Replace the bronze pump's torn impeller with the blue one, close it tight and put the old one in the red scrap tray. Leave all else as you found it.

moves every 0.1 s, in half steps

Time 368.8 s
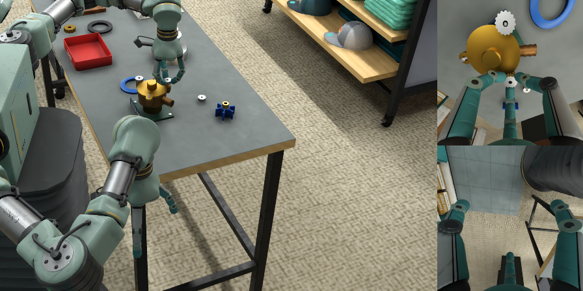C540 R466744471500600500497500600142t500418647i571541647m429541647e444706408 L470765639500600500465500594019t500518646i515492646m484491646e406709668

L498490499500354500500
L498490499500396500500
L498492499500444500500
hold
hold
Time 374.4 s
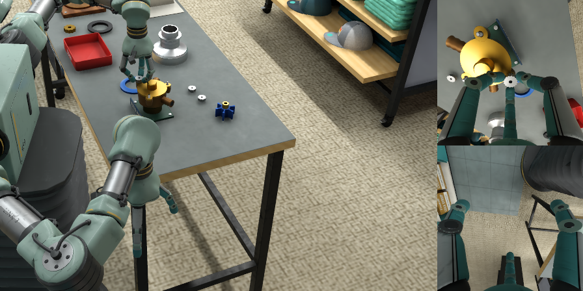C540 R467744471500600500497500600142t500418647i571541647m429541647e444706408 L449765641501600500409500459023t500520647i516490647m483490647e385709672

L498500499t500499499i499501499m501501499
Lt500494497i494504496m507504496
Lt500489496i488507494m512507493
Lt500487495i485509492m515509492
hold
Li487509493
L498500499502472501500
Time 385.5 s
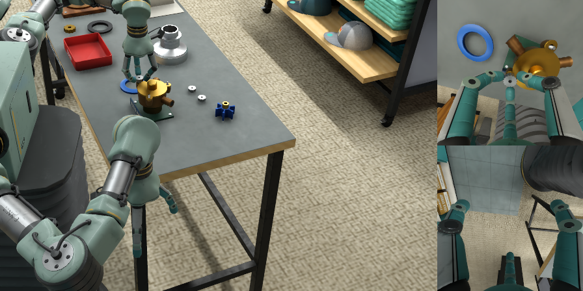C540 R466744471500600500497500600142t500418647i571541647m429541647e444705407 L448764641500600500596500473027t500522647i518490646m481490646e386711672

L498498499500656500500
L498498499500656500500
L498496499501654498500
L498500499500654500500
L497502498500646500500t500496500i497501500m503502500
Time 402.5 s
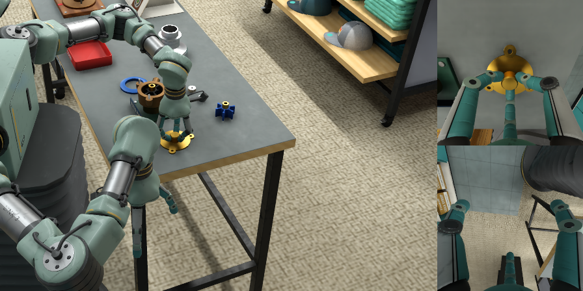C540 R466744471500600500497500600142t500418647i571541647m429541647e444705407 L479786597501600500582500443024t500519646i518490646m482490646e434724651

hold
L497498501t500493497i491505496m508504496
Lt500499500i499500500m501500500
L497496501t500502500i501499500m499499500
L497494501t500503500i502499500m498499500
L497482501t500504500i503499500m497498500
L498464499
L497432501m499499500
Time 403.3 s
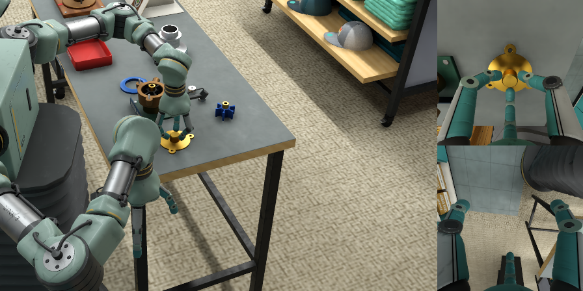C540 R467745471500600500497500600142t500418647i571541647m429541647e444705407 L479783597500600500582500443033t500524647i521488647m478488647e434723651

L495406504t500501500
L487386518t500501500
L476384537
L460404567m499500500
L446434594
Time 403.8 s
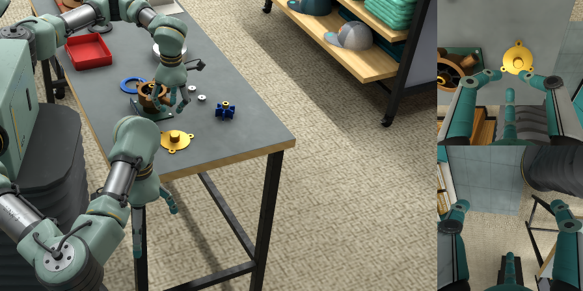C540 R467745471500600500497500600142t500418647i571541647m429541647e444705407 L475762604501600500582500443034t500525647i522488647m478488647e430711656

L438466612
L434486619
L435498617
L440504606
L453520582
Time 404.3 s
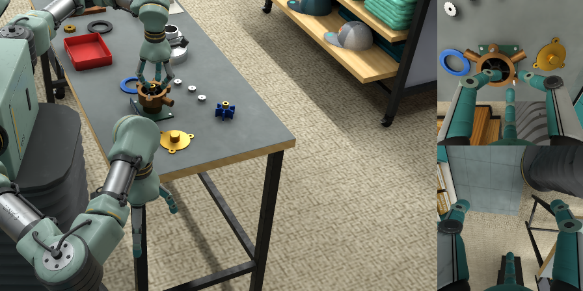C540 R466744471500600500497500600142t500418647i571541647m429541647e444705407 L462760628501600500582499443034t500525647i522488647m478487647e406708668

L468534556t500495500i496502500m504502500
L483542530t500494500i495503500
L493538512m504502500
L496528502t500494500i495503500m505502500
Lt500494500i495503500m504502500
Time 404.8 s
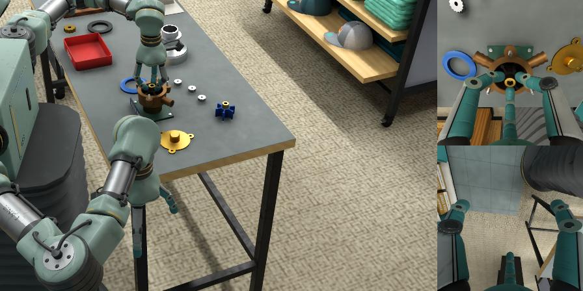C540 R467745471500600500497500600142t500418647i571541647m429541647e444705407 L459768634500600500582500443022t500518647i516491647m483490647e399710670

L498504496t500494500i495503500m504502500
Lt500500499i497501500m500501500
Lt500492496i490505495m509506495
L497500498t500485492i481511488m518511489
Lt500479489i475514482m524514484
Li476514483m523513485
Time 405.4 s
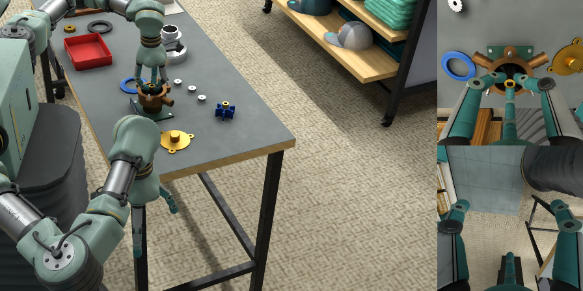C540 R467744471500600500497500600142t500418647i571541647m429541647e444705407 L459768634500600500582500443016t500515646i514493647m485491646e399710670

Lt500482490i477512485
hold
L497494498m522513486
L497490498
L497486498
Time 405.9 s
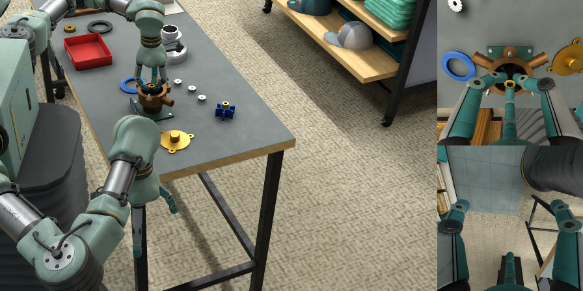C540 R467744471500600500497500600142t500418647i571541647m429541647e444705407 L459768634500600500582500443014t500514646i513494646m485491646e399710670

L497480498
L497472498i477509485m523514485
L497466498
L497464498
L498466496
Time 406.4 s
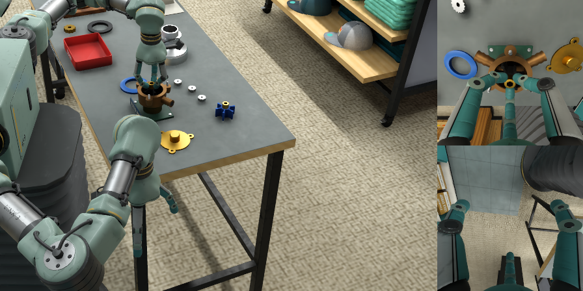C540 R467744471500600500497500600142t500418647i571541647m429541647e444705407 L459765634500600500582500443015t500514646i513494646m484491646e398709670

L498464496
hold
Li476508485m524515483
hold
hold
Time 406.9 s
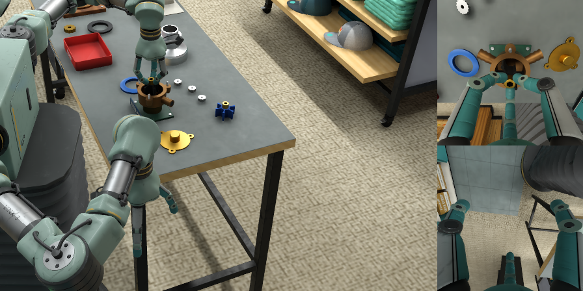C540 R467744471500600500497500600142t500418647i571541647m429541647e444705407 L459762634500600500582500443015t500514646i513494646m484491646e399708670

hold
L497482498t500485492i478507487m522513486
L497472498t500486492i479506488m521512487
L497456498t500487493i480505489m520511488
L494444503t500487494i481505490m519510489
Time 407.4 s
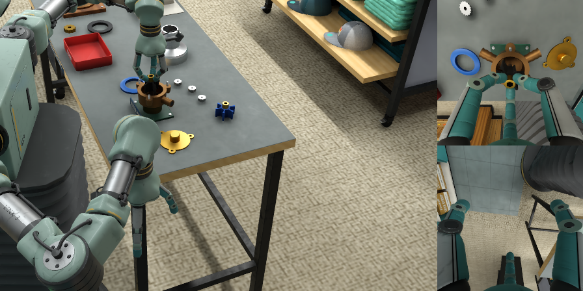C540 R467744471500600500497500600142t500418647i571541647m429541647e444705407 L459758634501600500582499443016t500514646i512492646m483491647e399708670

L472440528t500488494i482505490
L449458556i483506491
L426476585t500489494i485507491m520509489
L416490599
L409494607t499489495
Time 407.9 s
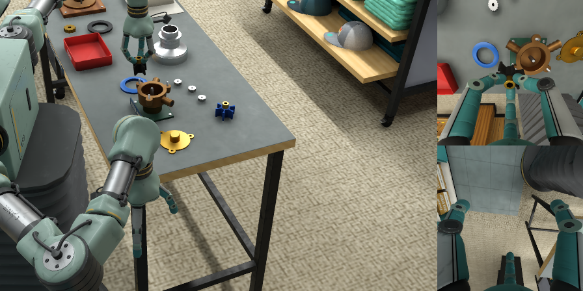C540 R466744471500600500497500600142t500418647i571541647m429541647e444705407 L447751648501600500582499443016t500514646i511490646m482491647e385706673

L409496607t499490495m520508489
L409496607t499490495i486508492
L410496605e403506493
L409496607e410508488
L407498606
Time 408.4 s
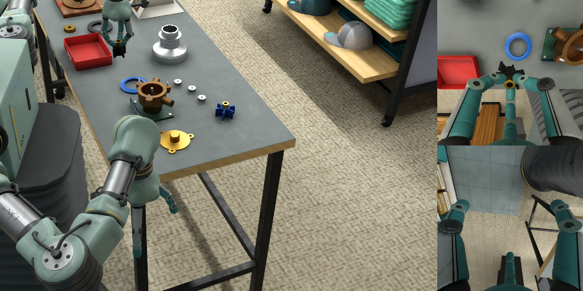C540 R466744471500600500497500600142t500418647i571541647m429541647e444705407 L429751671501600500582499443016t500514646i512491646m483491647e361708672

L407498606
L407496606
L410496605t499490495i486508492m520507489
L410496605502500501500e455490486
L410504605
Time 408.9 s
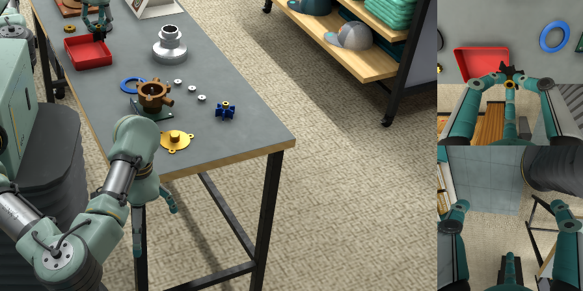C540 R466744471500600500497500600142t500418647i571541647m429541647e444705407 L410751694501600500582499443016t500514646i513492646m484490646e347706668

L413514600
L423536587
L439552571
L460562546e496524500
Re502506501 L477562524t499491496i483505492m518510490e500530500
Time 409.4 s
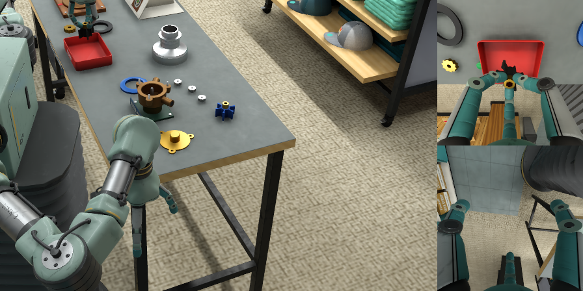C540 R466744471500600500497500600142t500418647i571541647m429541647e444705407 L396761711500600500582499443016t500514646i514494646m485489646e342707666

L492550507e502526501
L496534500e503520502
L499518497
Lt499491495i482504491m518511489
hold
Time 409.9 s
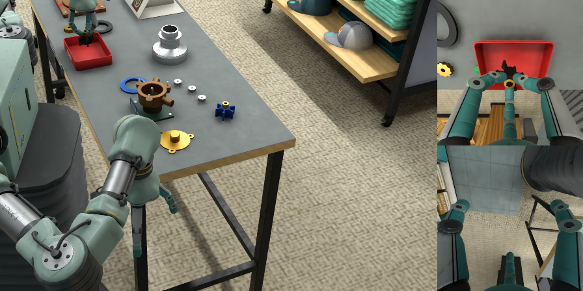C540 R466744471500600500497500600142t500418647i571541647m429541647e444705407 L396768711500600500582500443016t500514646i514493647m485490646e342711666

hold
hold
L498512499
L498530499
L497546498
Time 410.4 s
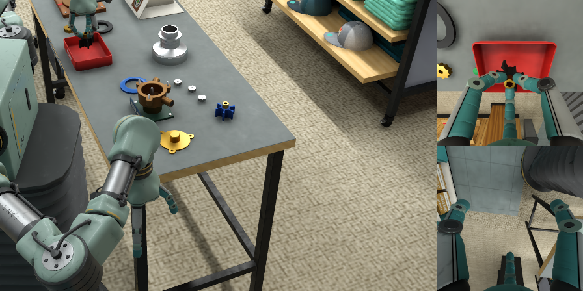C540 R466744471500600500497500600142t500418647i571541647m429541647e444705407 L396771711500600500582500443016t500514646i514493646m484490646e342712666

L498550496t499491496i482504491m518510490
L498544496
L499534497
L498518499
hold
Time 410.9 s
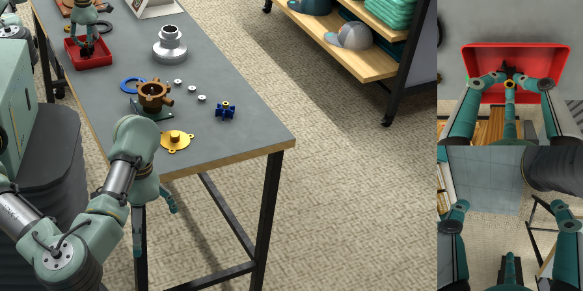C540 R466744471500600500497500600142t500418647i571541647m429541647e444705407 L396779711500600500582500443016t500514646i514492646m484490646e342715666

hold
hold
Lt499496498i491502496m510505496
Lt500500499i499500500m501500500
L499494497t500502500i501499500m499499500
L498492496t500502500i502499500m498499500
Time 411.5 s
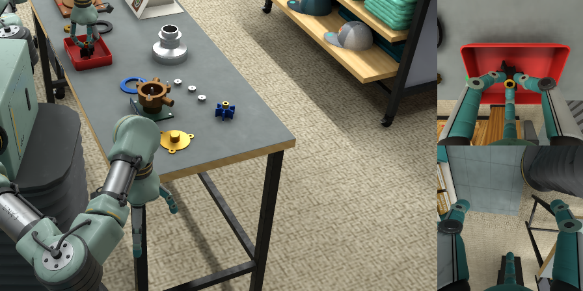C540 R466744471500600500497500600142t500418647i571541647m429541647e444705407 L396779711500600500582500443018t500516646i515492647m483490647e342715666

L498480496t500503500i503498499m497498499e502502501
L497462498t500506500i506496499m495497499
L498432499t500506500i505497500m496498500
L500408496m499500501
L514394487
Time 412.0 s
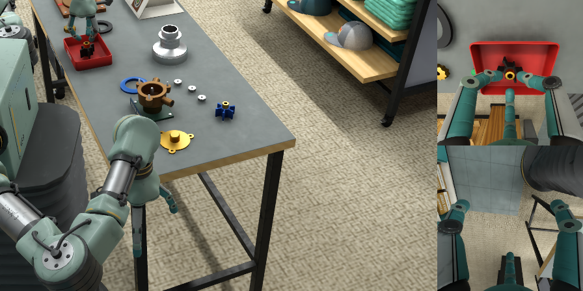C540 R466744471500600500497500600142t500418647i571541647m429541647e444705407 L396772711500600500582500443031t500522646i520489646m478487646e342712666

L533398475t500501500e522464510
L564426456
L590460439
L608484428
L614494422
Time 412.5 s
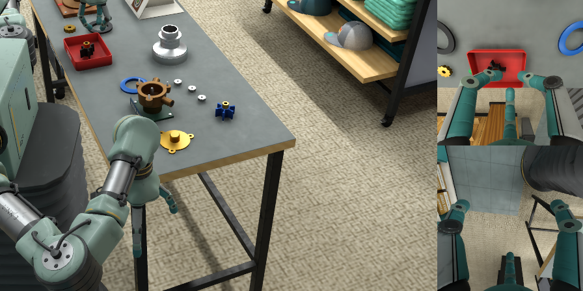C540 R466744471500600500497500600142t500418647i571541647m429541647e444705407 L409757702500600500582500443031t500524646i521488647m479488647e348707668

L614496422e578508524
L614496422e586508519
L614496422e593506519
L616496421
L615496420
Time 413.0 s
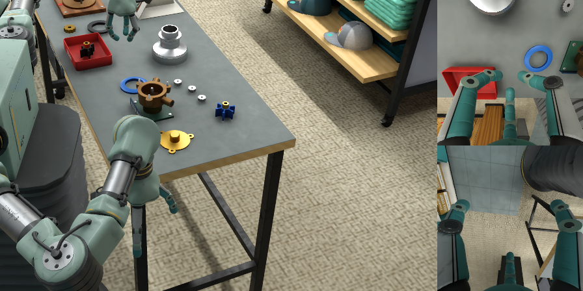C540 R466745471500600500497500600142t500418647i571541647m429541647e444705407 L432757688500600500582500443031t500524646i521488647m479488647e366708672

L614496422
L614496422
L614496422
L615496423
L614498422e622494480
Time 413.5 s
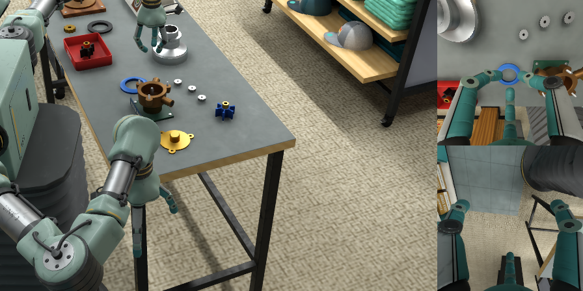C540 R467744471500600500497500600142t500418647i571541647m429541647e444705407 L456757672500600500582500443031t500524646i521488647m479488647e389707672

L615498420e623492471
L615496420
L614496422
L614494422
L614496422
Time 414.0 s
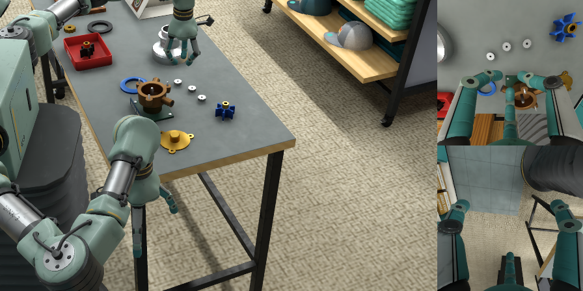C540 R467744471500600500497500600142t500418647i571541647m429541647e444705407 L484757654500600500582500443031t500524646i521488647m479488647e414706665

L614496422
L614498422
L613502424
L605520429
L591540437
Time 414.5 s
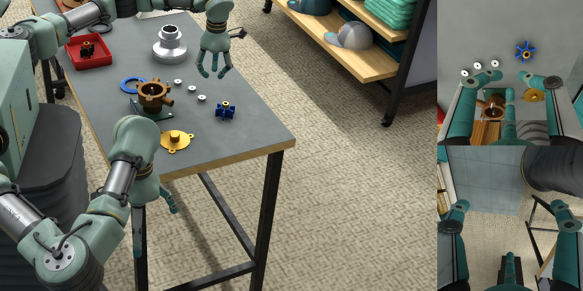C540 R467744471500600500497500600142t500418647i571541647m429541647e444705407 L506757639500600500582500443031t500524646i521488647m479488647e439705649

L562560455
L536570472
L513566489
L502554497
L498532499
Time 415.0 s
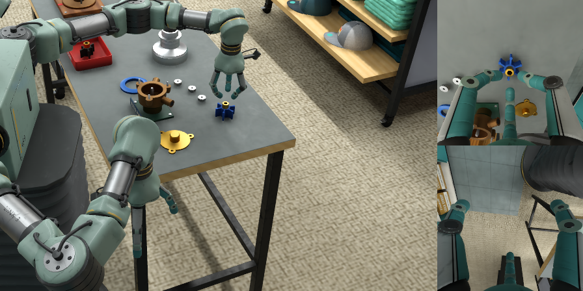C540 R467744471500600500497500600142t500418647i571541647m429541647e444705407 L517771632500600500582500443031t500524646i521488647m479488647e446712641

L498516499
hold
hold
hold
hold
L496508500
